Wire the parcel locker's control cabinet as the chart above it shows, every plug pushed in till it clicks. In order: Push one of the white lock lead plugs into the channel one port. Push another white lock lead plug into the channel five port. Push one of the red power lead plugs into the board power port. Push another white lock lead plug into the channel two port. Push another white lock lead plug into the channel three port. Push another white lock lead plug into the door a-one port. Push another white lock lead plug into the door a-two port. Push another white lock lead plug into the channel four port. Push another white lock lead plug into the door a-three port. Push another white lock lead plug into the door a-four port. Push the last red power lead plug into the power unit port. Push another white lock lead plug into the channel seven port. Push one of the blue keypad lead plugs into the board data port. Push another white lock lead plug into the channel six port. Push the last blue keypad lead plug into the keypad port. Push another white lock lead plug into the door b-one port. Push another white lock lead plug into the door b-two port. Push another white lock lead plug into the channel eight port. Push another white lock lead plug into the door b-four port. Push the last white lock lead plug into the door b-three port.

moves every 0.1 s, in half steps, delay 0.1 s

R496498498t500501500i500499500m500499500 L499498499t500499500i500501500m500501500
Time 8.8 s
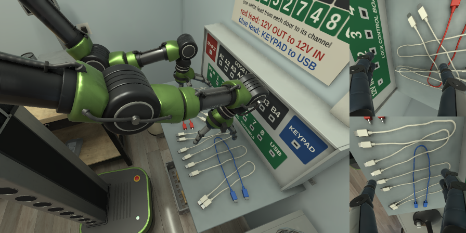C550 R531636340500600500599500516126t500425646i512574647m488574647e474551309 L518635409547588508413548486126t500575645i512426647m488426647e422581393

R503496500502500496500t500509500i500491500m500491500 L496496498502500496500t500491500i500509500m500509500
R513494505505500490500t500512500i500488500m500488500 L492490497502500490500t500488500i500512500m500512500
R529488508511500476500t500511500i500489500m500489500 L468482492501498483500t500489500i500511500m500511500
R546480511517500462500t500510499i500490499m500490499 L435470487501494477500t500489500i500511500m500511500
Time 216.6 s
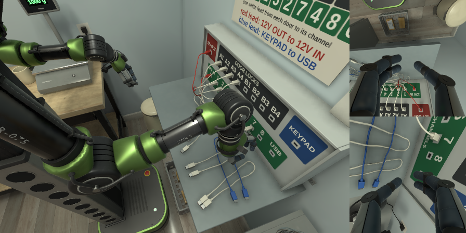C550 R553629316558581510570445545023t500479646i512520647m488520647e453585293 L444621416537593504490500600024t500521646i512480646m488480646e340558386

R519596397499582548500
R518600426494554549500
R511584456493528542500
R504560477495512532500
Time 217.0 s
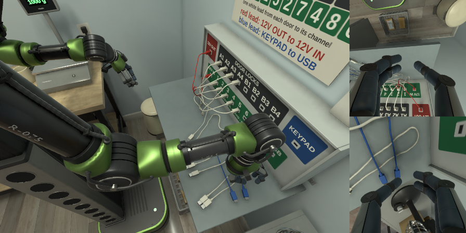C550 R555643301539592490592462510023t500479646i512520647m488520647e465582293 L444621416537593504490500600024t500521646i512480646m488480646e340558386

R499534490
hold
hold
hold
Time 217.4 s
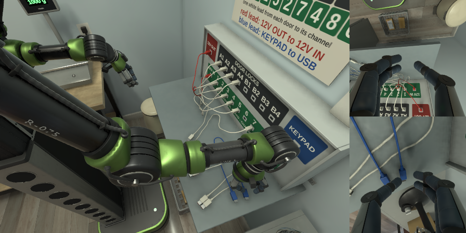C550 R555651298525596486597476506023t500479646i512520647m488520647e474579294 L444621416537593504490500600024t500521646i512480646m488480646e340558386

hold
hold
R500506497500502506500t500501500i500499500m500499500
R500512494498504510500
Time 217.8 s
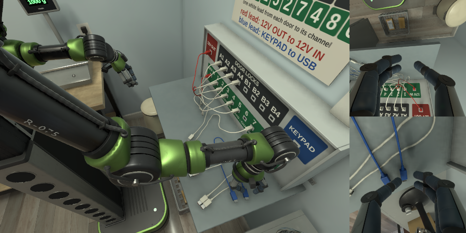C550 R555651298524596486597476506023t500479646i512520647m488520647e475579294 L444621416537593504490500600024t500521646i512480646m488480646e340558386

R500522494497504520500
R500528494495504527500i500499500m500499500
R500530497495502530500
R501526499495502527500
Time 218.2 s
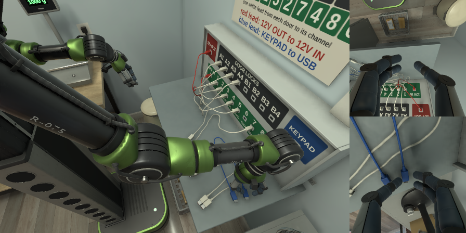C550 R555654298516597485599484504022t500480646i512519647m488519647e481576295 L444621416537593504490500600024t500521646i512480646m488480646e340558386

R500520500
R497514500498500510500
hold
hold
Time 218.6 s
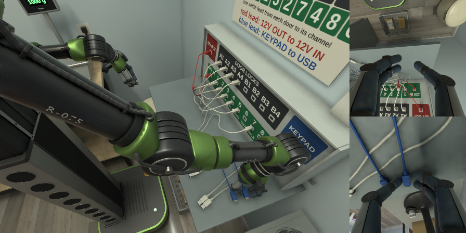C550 R556658297504598482600496504021t500481646i512518647m488518647e491570296 L444621416537593504490500600024t500521646i512480646m488480646e340558386

hold
hold
hold
R497500500
R497496503t500500499
